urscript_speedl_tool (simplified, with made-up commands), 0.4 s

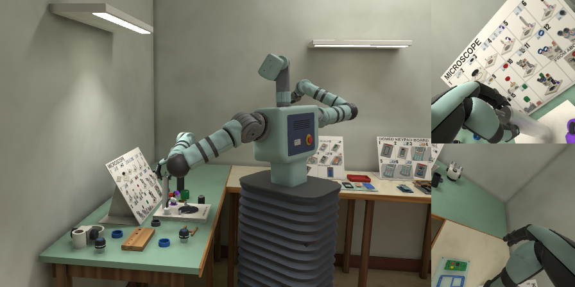R 415 206 2131, 0 100 0, -78 0 63, 81, tips 13 -10 103, 18 89 104, 3 90 105. L -225 455 1640, 0 100 -1, 100 0 6, 26, tips 12 -19 105, 20 -57 106, 5 -57 105. Base. Camera 631, 0 17 98, 100 -2 0

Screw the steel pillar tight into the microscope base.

right: speedl(in_tool([0.000, -0.001, 0.000, 0.00, 0.00, 0.00]), a=5)
right: rq_move(0)
right: set_thumb([0.000, 0.000, 0.000])
right: set_index([0.000, 0.000, 0.000])
right: set_middle([0.000, 0.000, 0.000])
left: speedl(in_tool([0.001, 0.001, 0.003, -0.02, 0.03, 1.43]), a=5)
left: rq_move(228)
left: set_thumb([0.008, -0.045, -0.031])
left: set_index([-0.002, 0.027, -0.014])
left: set_middle([0.000, 0.022, -0.014])
set_base([0.000, 0.000, 0.000])
